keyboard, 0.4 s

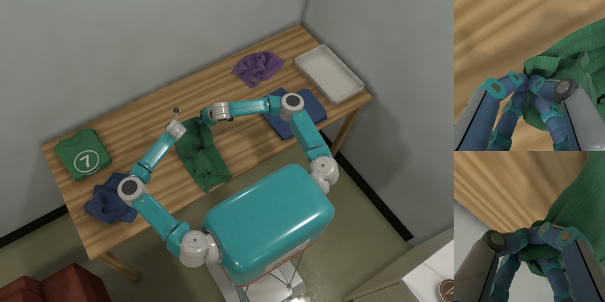R -107 1417 927, -39 84 38, -73 -3 -68, 2, tips 0 -5 123, 7 0 121, 0 11 118, -10 0 123. L -239 1412 860, -15 84 52, 75 -24 62, 0, tips 0 7 123, 8 0 124, 0 -7 123, -11 0 120. Base. Camera 2351, 0 88 47, 100 0 0

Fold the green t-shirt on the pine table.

R> a11 f7 w22 x2 L> a12 f7 w23 x1
